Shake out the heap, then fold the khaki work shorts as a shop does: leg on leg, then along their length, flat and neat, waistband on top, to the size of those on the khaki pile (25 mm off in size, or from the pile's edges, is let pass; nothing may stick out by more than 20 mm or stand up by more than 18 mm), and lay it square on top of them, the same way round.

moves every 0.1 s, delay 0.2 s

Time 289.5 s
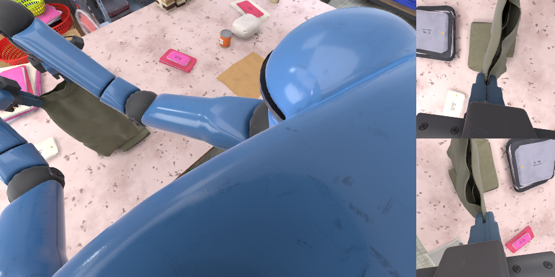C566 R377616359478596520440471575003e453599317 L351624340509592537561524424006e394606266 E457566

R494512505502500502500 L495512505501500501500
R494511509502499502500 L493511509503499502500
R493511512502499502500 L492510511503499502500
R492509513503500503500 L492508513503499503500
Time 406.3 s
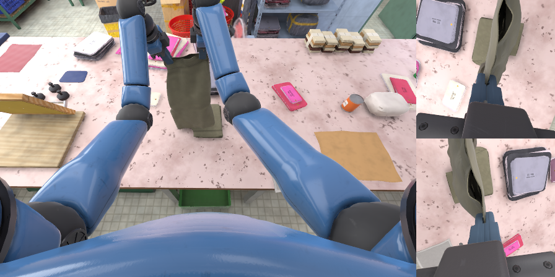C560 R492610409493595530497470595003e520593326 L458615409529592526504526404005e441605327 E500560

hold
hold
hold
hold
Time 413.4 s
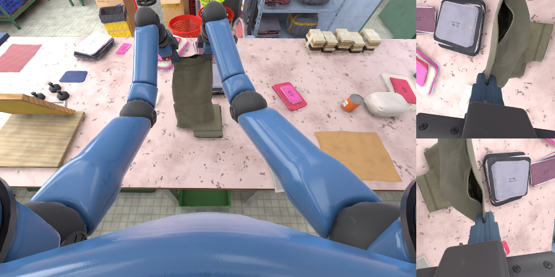C560 R497622426489589544496455589003e525593327 L463626426524588541505541409005e445603328 E500560

R505505505504500501500 L505503505503500501500
R505505505504499501500 L505502506504499501500
R505505506504499500500 L505504506505499501500
R505504506505500500500 L505504506505499501500
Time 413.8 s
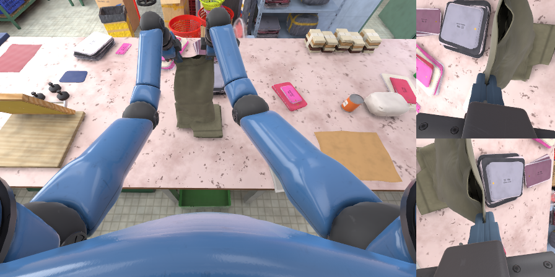C560 R499624429487586549496450586003e527597326 L465628429523586545505545411005e447604327 E500560

R505504505505500501500 L505503505505500500500
R505504506505499501500 L504503505505500500500
R505504507505499500500 L504503506505499500500
R505504506505500500500 L504503507505499500500
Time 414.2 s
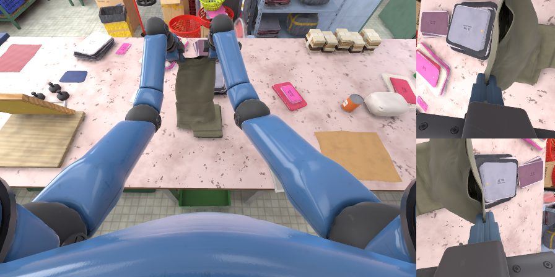C560 R501626432486582555495444583003e528600325 L468630432522583551505551414005e448606326 E500560

R504504505505500501500 L504503506505500501500
R503503505504500501500 L504503505504500501500
R503501504503500500500 L503502503503499500500
R502500502 L502500502
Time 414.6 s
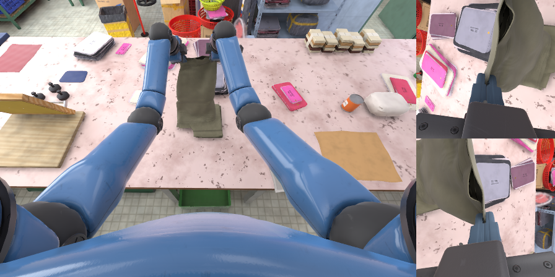C560 R503629435486578560496439579003e530603324 L469632435521580557505557418005e449607325 E500560

R501500501501500500500 L501500500502500500500
L500499500
hold
L500498499
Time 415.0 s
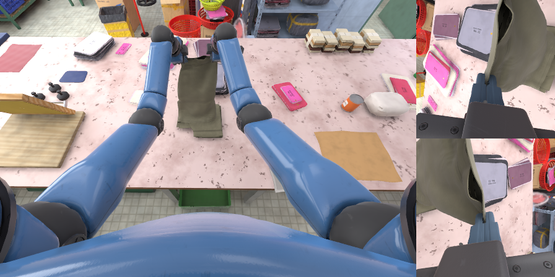C560 R504629436486578561496438578003e530603324 L470632436521578558506559419005e450608325 E500560

hold
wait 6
R499498498 L499497498499500500500
R498496496499500500500 L499496497
R497493494497500499500 L498494495498500499500
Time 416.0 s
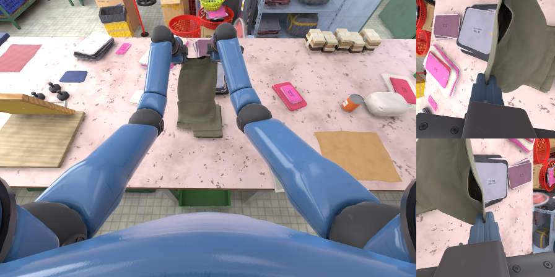C560 R503629436486578561496438578003e530603324 L470632436521579558506558419005e449607325 E500560

R497491493497500499500 L497493492496501499500
R496490491496500499500 L495491491496501499500
R495489491495501499500 L495490491496501499500
R495489491495501499500 L495490490495501499500
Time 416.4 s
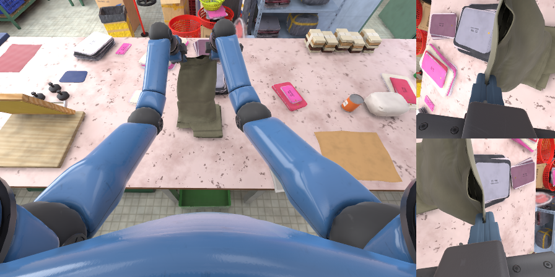C560 R502627433486580558495441581003e529601325 L469630433522581554505554416005e448606326 E500560

R495490490495501499500 L494491490495500499500
R495490489495500499500 L494491490495500499500
R494490489495500499500 L495491490495501499500
R494491490495501499500 L495492490495501499500
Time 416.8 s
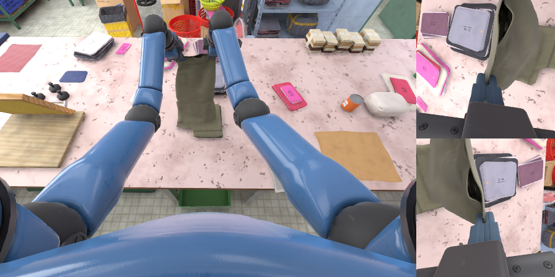C560 R500622429488585552495448585003e527597326 L466626429524585548506548412005e447605327 E500560

R494491490495501498500 L494492490495501499500
R494491489495501498500 L493492490495501498500
R493491489495501499500 L493492489495501498500
R493491489495500499500 L493492489495500499500
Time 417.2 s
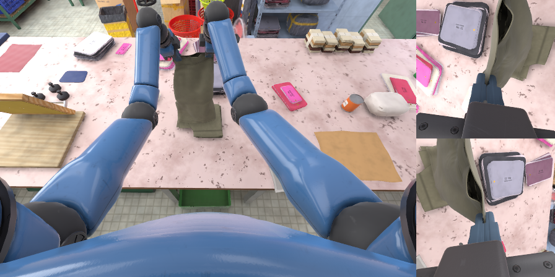C560 R497618425490589545495454589003e524593327 L464623425526588541505541409005e445603328 E500560

R493492489495500499500 L494493489495500499500
R494493490496501499500 L494494490496501499500
R495493492497501499500 L495495492497501499500
R496495493497500499500 L496496494497500499500
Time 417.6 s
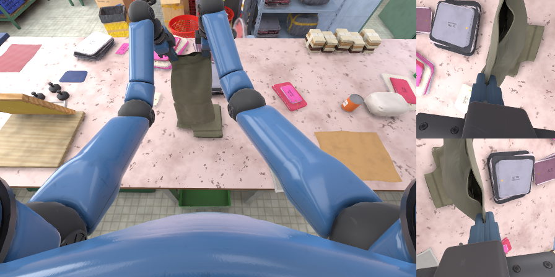C560 R494615421492592539495461592003e522590327 L461620421528590534505534406005e443602328 E500560

R497497495 L497497495
R498498497499500500500 L499497497499500500500
hold
hold
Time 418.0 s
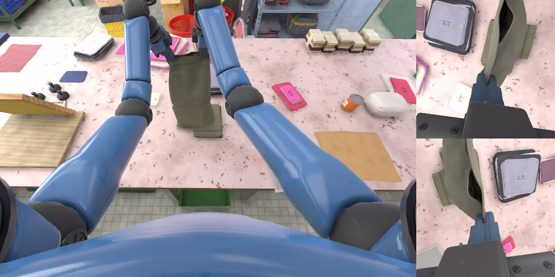C560 R492614419493593536495464593003e521588327 L459619419529591531505531405005e442601329 E500560

L500499499
hold
hold
hold
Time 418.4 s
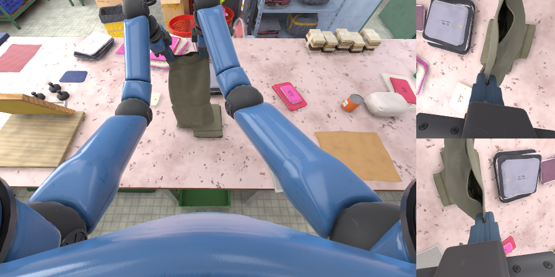C560 R492613418493593535496464593003e520588327 L459619419528591531505531405005e442601329 E500560

hold
hold
hold
hold
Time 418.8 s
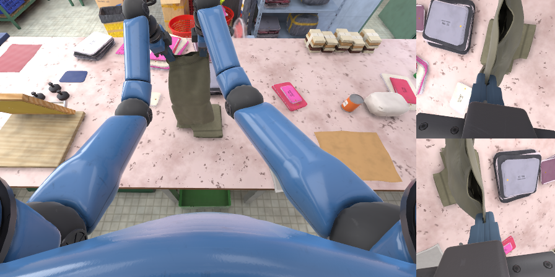C560 R492613418493593535496464593003e520588327 L459619419528591531505531405005e442601329 E500560

hold
hold
hold
hold
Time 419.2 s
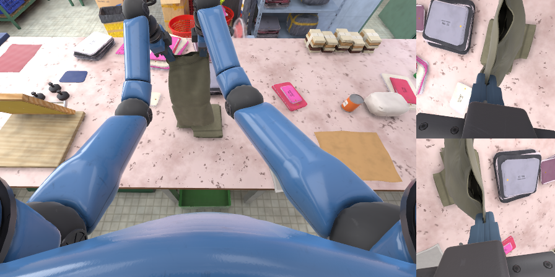C560 R492613418493593535496464593003e520588327 L459619419528591531505531405005e442601329 E500560

hold
hold
R501497498499500500500 L500497498499501500500
R501494497 L500494497
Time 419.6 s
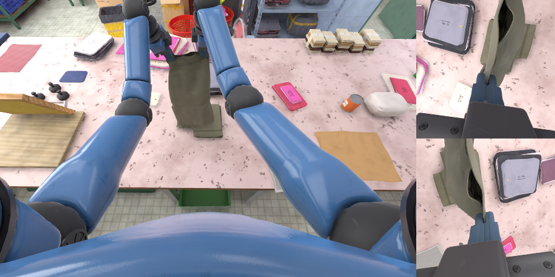C560 R492613418493593535496464593003e520588327 L459619419528591531505531405005e442601329 E500560

R500492496499500500500 L500492496499500500500
R499491495499501500500 L500491495
R499492494498501500500 L499492494499500500500
R499495494 L499495494498500500500
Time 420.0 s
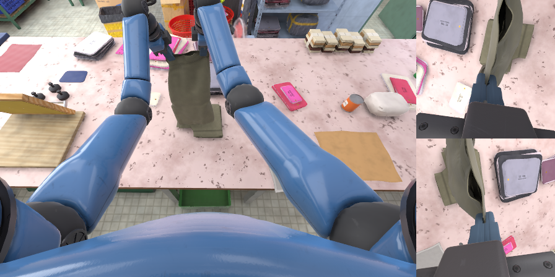C560 R492611417493594534496466594003e520587328 L459616417528591530504530405005e442600329 E500560

R499499494499500500500 L499499494
R499502495499500500500 L499502495
R499505498 L499505498
R500507500501500500500 L499506501501500499500
